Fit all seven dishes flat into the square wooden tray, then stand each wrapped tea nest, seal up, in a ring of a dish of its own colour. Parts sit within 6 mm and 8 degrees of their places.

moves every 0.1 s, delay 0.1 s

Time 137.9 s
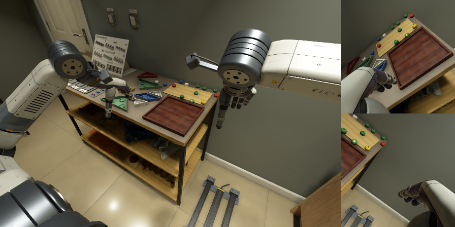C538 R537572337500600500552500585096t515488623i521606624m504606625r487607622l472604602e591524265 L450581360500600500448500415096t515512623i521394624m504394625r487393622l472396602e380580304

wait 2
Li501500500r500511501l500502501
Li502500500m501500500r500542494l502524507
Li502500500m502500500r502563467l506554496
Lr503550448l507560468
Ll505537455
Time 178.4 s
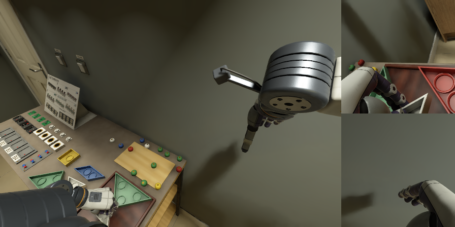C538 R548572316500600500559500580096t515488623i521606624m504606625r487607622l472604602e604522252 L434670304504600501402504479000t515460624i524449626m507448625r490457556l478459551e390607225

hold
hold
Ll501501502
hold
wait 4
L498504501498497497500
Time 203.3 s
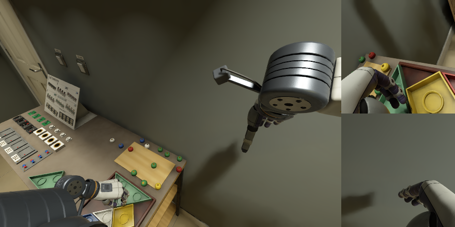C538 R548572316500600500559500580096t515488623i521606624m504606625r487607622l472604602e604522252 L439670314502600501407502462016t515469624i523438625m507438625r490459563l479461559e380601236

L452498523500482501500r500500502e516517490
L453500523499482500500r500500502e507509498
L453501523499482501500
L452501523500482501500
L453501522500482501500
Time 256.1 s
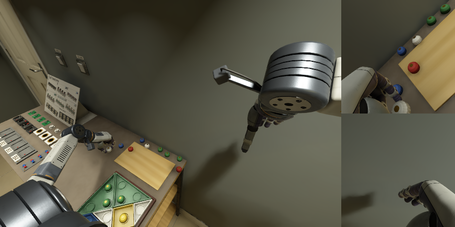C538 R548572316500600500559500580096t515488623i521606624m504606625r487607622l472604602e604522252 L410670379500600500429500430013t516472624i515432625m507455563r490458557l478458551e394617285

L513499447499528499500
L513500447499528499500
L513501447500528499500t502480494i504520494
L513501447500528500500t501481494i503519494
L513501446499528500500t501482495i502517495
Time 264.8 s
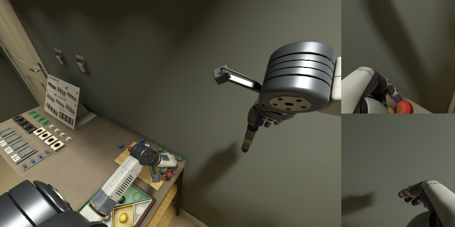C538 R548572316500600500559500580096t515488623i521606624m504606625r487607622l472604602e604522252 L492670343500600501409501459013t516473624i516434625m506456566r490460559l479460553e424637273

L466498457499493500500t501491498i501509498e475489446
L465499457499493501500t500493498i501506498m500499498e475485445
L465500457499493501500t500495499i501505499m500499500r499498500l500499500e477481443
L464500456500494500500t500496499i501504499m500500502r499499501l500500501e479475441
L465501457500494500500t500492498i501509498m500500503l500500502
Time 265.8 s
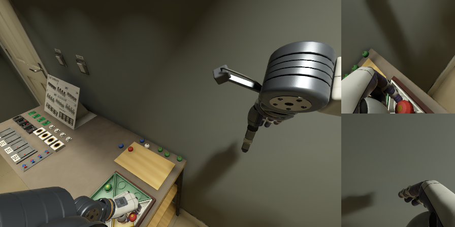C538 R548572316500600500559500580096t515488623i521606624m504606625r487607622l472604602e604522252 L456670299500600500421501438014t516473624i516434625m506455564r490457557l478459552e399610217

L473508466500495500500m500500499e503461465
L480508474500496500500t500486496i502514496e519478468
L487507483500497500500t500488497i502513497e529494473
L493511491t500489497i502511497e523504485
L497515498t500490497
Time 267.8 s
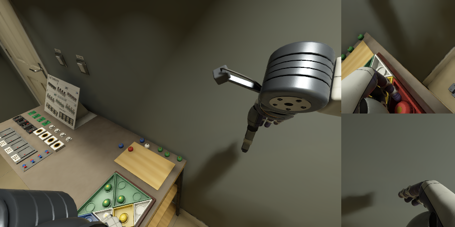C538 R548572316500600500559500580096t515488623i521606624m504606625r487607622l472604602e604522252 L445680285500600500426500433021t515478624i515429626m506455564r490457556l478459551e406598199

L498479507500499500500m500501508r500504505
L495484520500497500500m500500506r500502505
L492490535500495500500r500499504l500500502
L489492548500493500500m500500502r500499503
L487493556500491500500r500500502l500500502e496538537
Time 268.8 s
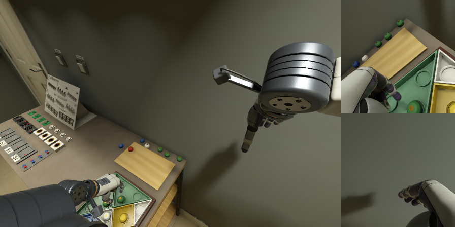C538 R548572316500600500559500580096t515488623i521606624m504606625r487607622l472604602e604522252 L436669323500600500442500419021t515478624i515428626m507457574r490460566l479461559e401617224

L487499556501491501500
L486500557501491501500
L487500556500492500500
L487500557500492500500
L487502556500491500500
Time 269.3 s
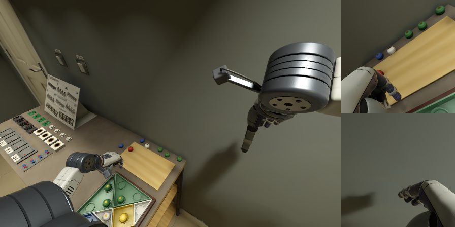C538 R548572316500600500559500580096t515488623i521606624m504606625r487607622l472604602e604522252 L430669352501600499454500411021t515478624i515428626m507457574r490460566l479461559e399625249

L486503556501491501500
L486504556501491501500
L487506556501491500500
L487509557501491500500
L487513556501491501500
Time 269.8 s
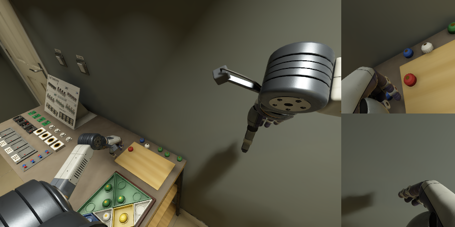C538 R548572316500600500559500580096t515488623i521606624m504606625r487607622l472604602e604522252 L423671380501600499469500405021t515478624i515428626m507457574r490460566l479461559e402627275

L488514551501492501500
L490514542500494501500
L493510527501496500500
L497505512501498500500
hold
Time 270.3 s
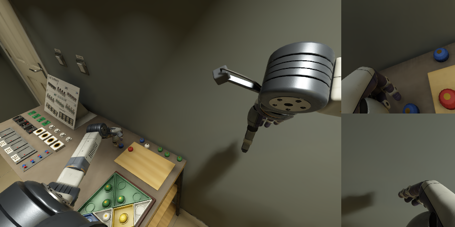C538 R548572316500600500559500580096t515488623i521606624m504606625r487607622l472604602e604522251 L418677401501600499480500402021t515478624i515428626m507457574r490460566l479461559e410624296

hold
L501501499
hold
hold
hold
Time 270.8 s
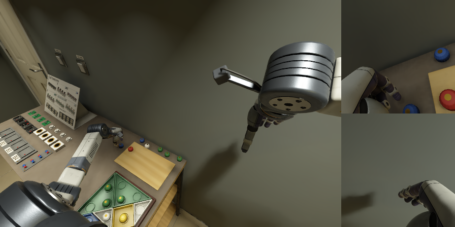C538 R548572316500600500559500580096t515488623i521606624m504606625r487607622l472604602e604522252 L418678401500600500480500402021t515478624i515428626m507457574r490460566l479461559e411624296

L500501500
hold
hold
hold
L500508500t500503500i500498500
L500516500
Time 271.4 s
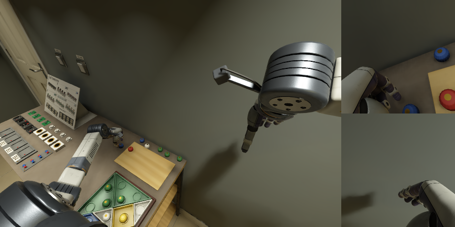C538 R548572316500600500559500580096t515488623i521606624m504606625r487607622l472604602e604522252 L418678401500600500480500402021t515478624i515428626m507457574r490460566l479461559e411624296

L500518500i500498500
L500512501
L500506500
hold
hold
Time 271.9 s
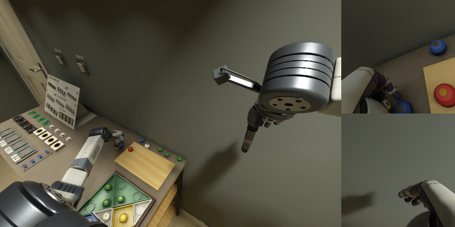C538 R548572316500600500559500580096t515488623i521606624m504606625r487607622l472604602e604522252 L418684401500600500480500402025t515481624i515425626m507457574r490460566l479461559e413625297

hold
hold
hold
L499499501
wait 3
L500501500t500495500i500506500
L500502500
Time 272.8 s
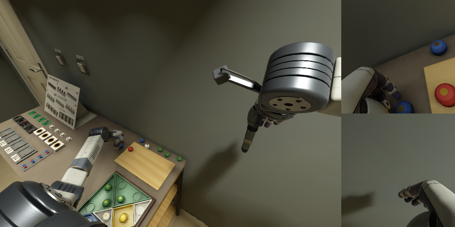C538 R548572316500600500559500580096t515488623i521606624m504606625r487607622l472604602e604522252 L418684401500600500480500402025t515481624i515425626m507457574r490460566l479461559e412625297

Lt500495500i500506500
L500501500t500496500i500504500
L500498500t500496500
L500492500t500490498i501512497m500500499
L500482500t502477493i504525491m500500497r500500497l500500498
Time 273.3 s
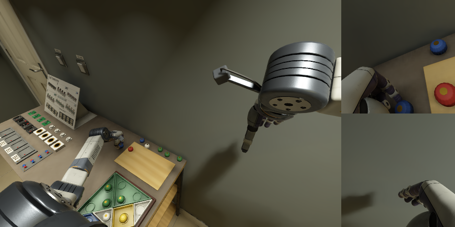C538 R548572316500600500559500580096t515488623i521606624m504606625r487607622l472604602e604522252 L418684401501600500480500402016t515475624i515432626m507457574r490460566l479461559e413625297

L500475497500501501500t502480494i503522492
L499476486500505501500t502481495i503520494m500500497r500500497l501500497
L498482472500511500500t502483495i502518494m500500497r500500497e481501475
L496486457500517499500t502484496i502517495m500500497r500500497l501499498e475500464
L495486447500521499500t501485496i501515495m500500497r500500497l500500498e471496457
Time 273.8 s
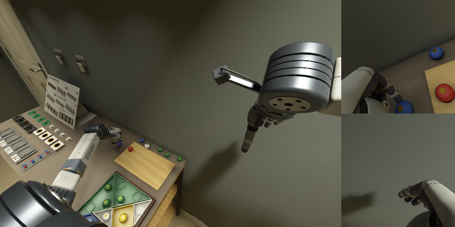C538 R548572316500600500559500580096t515488623i521606624m504606625r487607622l472604602e604522252 L418674396499600500473500404013t515474624i516435625m507456570r490460562l479461556e407624291

L495488442499523500500t501486497i501514496m500500497r500500497l500500498e470492455
L496491441499524500500t501489497i501511497m500500497l500500498e474491456
L496495442499524499500t501491498i501509498m500500497r500499498l500499498
L496498442499524499500t500494499i501507499m500499498
L495500442499524499500t500495499i501506499r500498499l500499499
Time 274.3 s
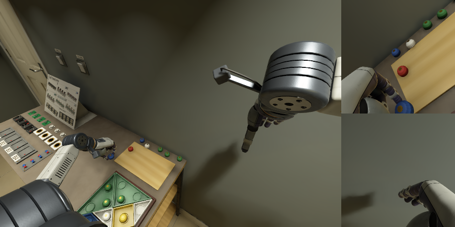C538 R548572316500600500559500580096t515488623i521606624m504606625r487607622l472604602e604522252 L415669368499600500439500421014t515474624i515434625m507456565r490460558l479460553e393621270

L495500442500524499500t500496499i501505499m500499501l500499500
L496500441500524499500t500497499i500504499m500500503r499499501l500500501
L496501440499524500500i500503499m500501504r499500503l501501502
L496503442499523500500t500497499i500502499m500501504r500501503l501501503
L495504442499524500500t500494499i501505499
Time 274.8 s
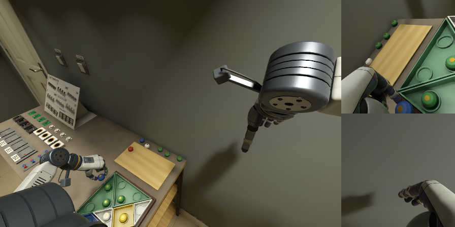C538 R548572316500600500559500580096t515488623i521606624m504606625r487607622l472604602e604522252 L413669339500600501412500452015t515475624i515434626m507456566r490458559l478459553e387614250

L495505442499524499500t501490498i502510498m499500500l500500501
L495506442499523499500t501484496i502516495m500499498r500499499l500499499
L496508447499521499500t502480494i503520493m500500497r500499498l500499498
L497508454500518500500t502483495i503518494m500500497r500499497e507494475
L498507467500514500500t501484496i503516495m500500497l500499498e512503481
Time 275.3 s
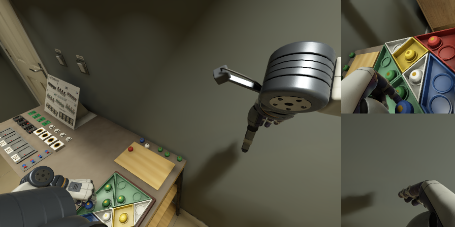C538 R548572316500600500559500580096t515488623i521606624m504606625r487607622l472604602e604522252 L411671310500600500400500490014t515474624i515435625m507456567r490458560l479459554e385606233

L498507477499509500500m500499498r500499498l500499498e510505487
L499511489499505500500t501485496i502515495m500499498r499499498
L499516496i502515496l500500499
L500516500t501486496i502514496
L500513501t501486497i502513496
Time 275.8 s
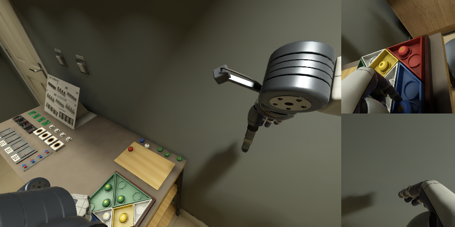C538 R548572316500600500559500580096t515488623i521606624m504606625r487607622l472604602e604522252 L410676300500600500400500505014t515474624i516435625m507455563r490457556l478458552e389607227

L501507500t501488497
Li501512497
hold
Lt501487497i501513497
Lt501488498i502512497
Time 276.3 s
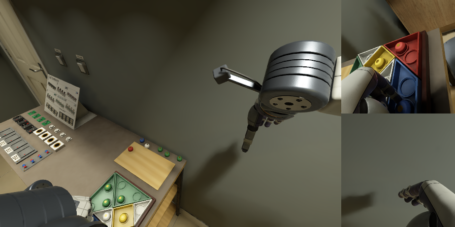C538 R548572316500600500559500580096t515488623i521606624m504606625r487607622l472604602e604522252 L410679300500600500400500505014t515474624i515434625m507455563r489457556l478458551e389608228

Lt500494499i501506499
L499501500t500500499i501500500
L499500500t500502500i500498500
L500498500t500504500i500496500
L500491500t500504500
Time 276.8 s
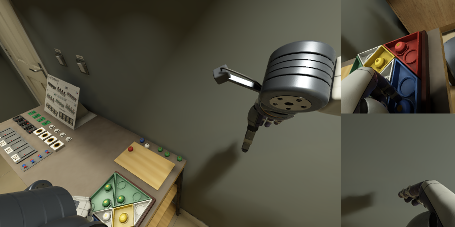C538 R548572316500600500559500580096t515488623i521606624m504606625r487607622l472604602e604522252 L410680300500600500400500505016t515475624i515432626m507455563r489457556l478458551e389608228

L500483500i500496500m500500501r500500501l500500501
L504481506499496500500t500501500m500501506r500501502l501502503
L512486517498489500500m500502507r500502506l500501503
L521490530497480500500m500501507r500501504l501502505
L529492540496473499500m500500506l500500503
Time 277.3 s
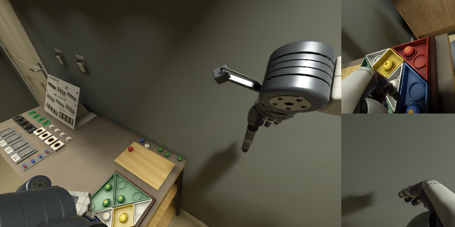C538 R548572316500600500559500580096t515488623i521606624m504606625r487607622l472604602e604522252 L412673303500600499400500499022t515479624i515428626m507457568r490459559l478460554e389608229

L533492545495469498500r500500502l500500503
L534493547495468498500l500500502e518527522
L533495547496468498500r500500502e522528522
L533496547496467497500r500500502l501500501e525528523
L533498546496467496500r500500502l501500501e528528524
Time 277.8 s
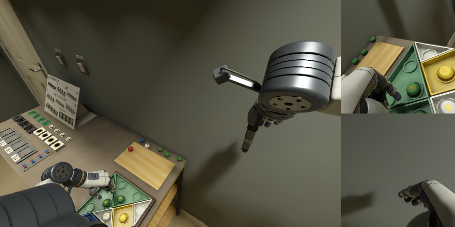C538 R548572316500600500559500580096t515488623i521606624m504606625r487607622l472604602e604522252 L427670324505600491413500450022t515479624i515427626m507457574r490459563l478460558e396620238

L533499546497468496500e532528525
L533499546497468496500r500500501e539528525
L533499545498468496500r500501501e544527526
L533500545498467496500e547524526
L534502545498467495500e538518527
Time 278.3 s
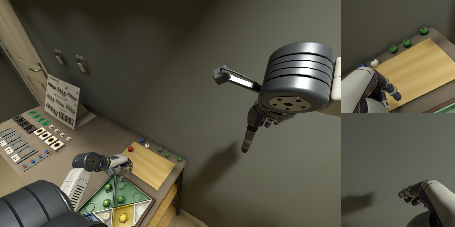C538 R548572316500600500559500580096t515488623i521606624m504606625r487607622l472604602e604522252 L445669347517598491454500411022t515479624i515427626m507457574r490459566l479460559e413634251

L533502545499468495500e527510529
L532504544500468495500e523507530
L533506545500467495500e526506532
L534508544501467495500e530505533
L534510544502467496500e533502535
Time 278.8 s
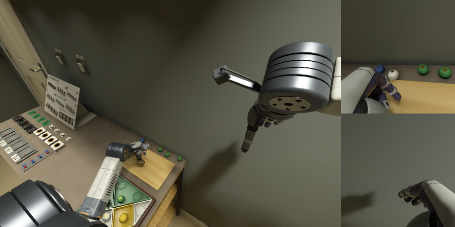C538 R548572316500600500559500580096t515488623i521606624m504606625r487607622l472604602e604522252 L462670370529596502508499400022t515479624i515427626m507457574r490460566l479460559e429640266

L534514544502467496500e536499537
L531516540502471496500e532496536
L526516532502476497500e524494533
L516512521502484498500e514494523
L507506509e506497511
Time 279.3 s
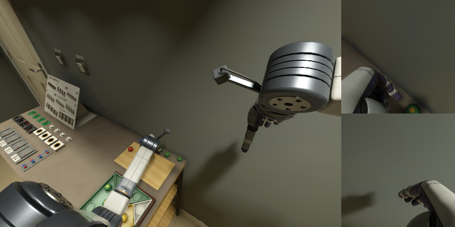C538 R548572316500600500559500580096t515488623i521606624m504606625r487607622l472604602e604522252 L478676391530593520556499417022t515479624i515427626m507457574r490460566l479460559e444639284

Le502499503
hold
hold
L500501500
hold
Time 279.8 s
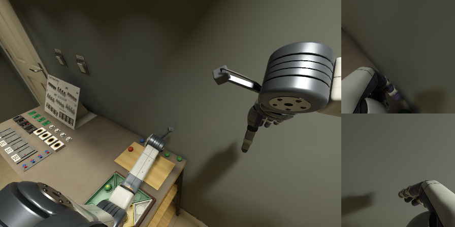C538 R548572316500600500559500580096t515488623i521606624m504606625r487607622l472604602e604522252 L480677394530593523562500421022t515479624i515427626m507457574r490460566l479460559e446638287

hold
L500501500
hold
hold
hold
L500503499500499500500t500503500i500498499e496500501
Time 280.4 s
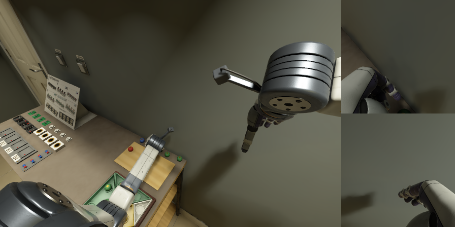C538 R548572316500600500559500580096t515488623i521606624m504606625r487607622l472604602e604522252 L480678394530593523562500421022t515479624i515427626m507457574r490460566l479460559e446638287

L499507497e493500501
L499511497t500502500i500498500e492499501
L499513499e493499502
L500512500e496499502
L500509500
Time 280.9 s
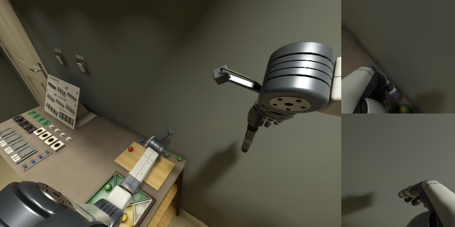C538 R548572316500600500559500580096t515488623i521606624m504606625r487607622l472604602e604522252 L480682393529593523562500422025t515481624i515425626m507457574r490460566l479460559e443638287

L500504500
L500502500
hold
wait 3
L500499500
hold
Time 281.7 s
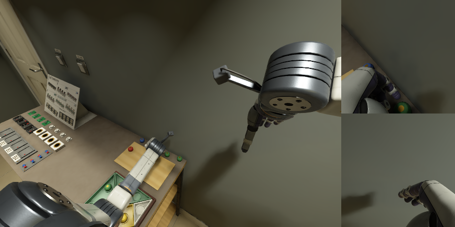C538 R548572316500600500559500580096t515488623i521606624m504606625r487607622l472604602e604522252 L480684393529593523562500422025t515481624i515425626m507457574r490460566l479460559e443638287

hold
hold
Lt501495500i500505500
L500501500
L500502500i500506500
Lt500497501i500505500
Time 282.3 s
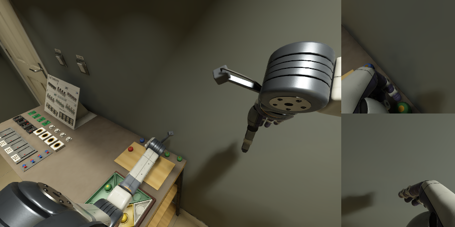C538 R548572316500600500559500580096t515488623i521606624m504606625r487607622l472604602e604522252 L479684393529593523562500422019t515477624i515429626m507457574r490460566l479460559e443638287

L500501500t500497501
Lt500499500i500501500
L500497500t501488496i502514496m500500499r500500499l500500499
L500492500t502477492i504524491m500500497r500500497l500500497
L500482500l501500497
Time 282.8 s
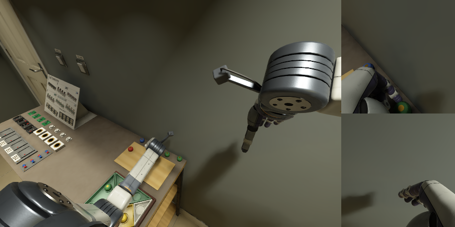C538 R548572316500600500559500580096t515488623i521606624m504606625r487607622l472604602e604522252 L480684393530593523562500422014t516474624i516434625m507457573r490460565l478460559e443638287

L498475498500501500500t502476492i503524491m500500497r500500497
L491476491500505500500t503472490i503528488m500500497r500500497l501499498
L481483480500510500500m500500497l500500498
L469487469500516500500t503473491i504527490m500500497r500500497l500500498e445496475
L463487462500520500500t503477492i504524491m500500497r500499497l500500498
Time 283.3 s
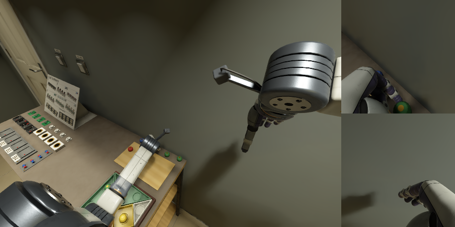C538 R548572316500600500559500580096t515488623i521606624m504606625r487607622l472604602e604522252 L474674388531593521555500416013t515473624i516435625m507457568r490460561l479460555e436638284

L459488458499522500500t502480494i500521493m500500497l500499498
L461491457499523500500t504482495i496518493m500500497r500499498l500499498
L461494458500523500500t505484496i499516495m500499498r500499498l500499498
L461497458500523499500t504488497i502512497m500499498
L461498458500522499500t502492498i501508498m500499499r500499499l500499499
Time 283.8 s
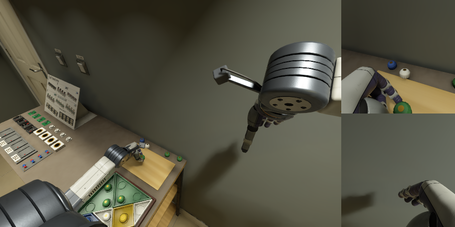C538 R548572316500600500559500580096t515488623i521606624m504606625r487607622l472604602e604522252 L455669367536593508520501402014t516474624i515435625m507456564r490459557l478459552e402627269

L460499458499522499500t500494499i501506499r500499499e437433483
L460500458499522500500i501507498r500498499
L462500459499522500500t500490497i502510497e452420501
L467501465500519499500i501510497e467432505
L472501470500516499500t500486497i501513497e479446507
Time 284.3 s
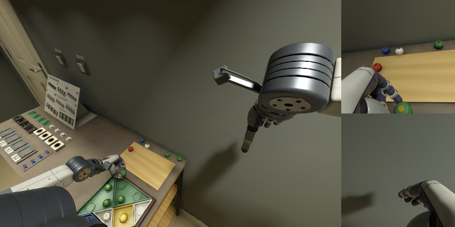C538 R548572316500600500559500580096t515488623i521606624m504606625r487607622l472604602e605522252 L436669345536593493482500402015t517475624i515435625m507455563r490457556l478458551e373595262

L474502474499514500500t501480495i503519494e490471494
L473503472499515501500t501474492i504525491e501501469
L471503468500517500500t501478493i504522492e511524450
L468504463500519499500t500483495i503518494e519534446
L465505460500521499500t500487497i502514496e523534454
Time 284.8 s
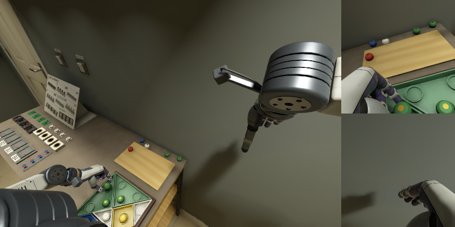C538 R548572316500600500559500580096t515488623i521606624m504606625r487607622l472604602e604522252 L421670330533593484456500410014t516473624i515435625m507455563r490457556l478458551e369585252

L466508461500521499500t500490498i502512497e523531466
L471509468500518500500t500492498i502509497e520526477
L481507478499513500500t500493498i501507498e515519488
L491504489t500494499i501506499m500500501r500500501l501501501
Lt500490498i501509498r500501501
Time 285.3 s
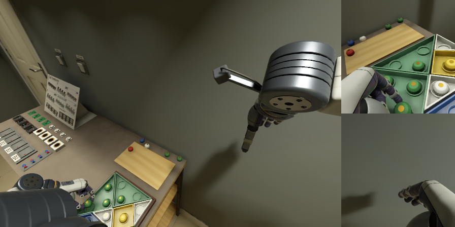C538 R548572316500600500559500580096t515488623i521606624m504606625r487607622l472604602e604522252 L407673314528593475433501426015t516475624i515435625m507455563r490457556l478458551e379599235

Lt501483496i502516495
L500500501i502517495
L500501501t501486497i502514496r499499499
L500508501t501488497i502513496m500500499l500499499e506510500
L500515501t501489498i502511497e513519500
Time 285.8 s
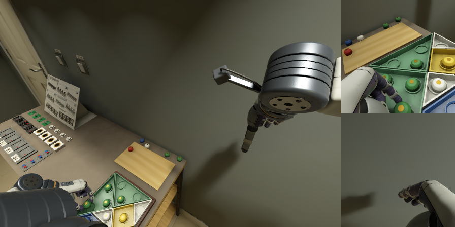C538 R548572316500600500559500580096t515488623i521606624m504606625r487607622l472604602e604522252 L407674314528593474432500426014t515474624i515435625m507455564r490457556l478459552e380600236

L501516501t501491498i502510498e512519501
L501513500t500491498i501509498
L500508500t500492498i501508498
Lt500494499i501507499m500500501
Lt500495499i501505499m500500502r500501501l501501501
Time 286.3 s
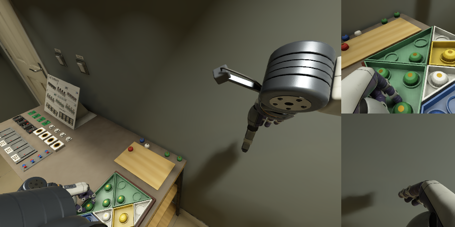C538 R548572316500600500559500580096t515488623i521606624m504606625r487607622l472604602e604522252 L407680314528593474432500426015t515475624i515434625m507455563r490457556l478458551e384606236

Lt500496499m500500503r500501502l501501502
Li500504499m500500503r500501503l501501503
Lt500498500i500502500m500500501r500500501l500500501
Lt500499500i500501500m500500498r500499498l500500499
Lt500502500i500498500m500500498r500500498
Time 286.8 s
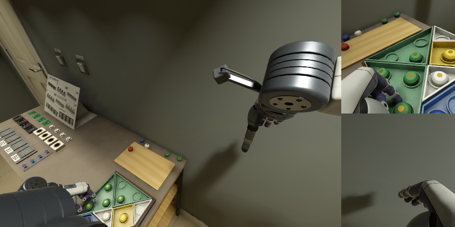C538 R548572316500600500559500580096t515488623i521606624m504606625r487607622l472604602e604522252 L407679314528593474432500426016t515476624i515433626m507456566r490458558l478459553e384606236

L500498500t500504500i500496500r500500498l500499499
L500493500t500505500i500493500m500500502r500501501l500500501
L500484500t500502500i500495500m500501505r500500503l501502503
L504480503500498500500m499501507r500501504l500501503e505502493
L513485510500494500500t500499500i500500499m499500506l501502503e511510494
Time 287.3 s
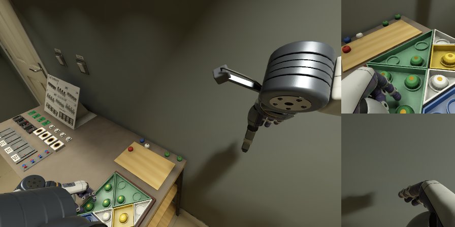C538 R548572316500600500559500580096t515488623i521606624m504606625r487607622l472604602e604522252 L407675315527593474432500426023t515480624i515427626m507456568r490458559l478460554e383605236

L524490520500488500500m500500505r500503504l501502503
L533492528500484500500m500500502l501501503
L538492532500481500500m500500502r500501503
L541493534501480500500
L540495533501480500500r500499501l500500501
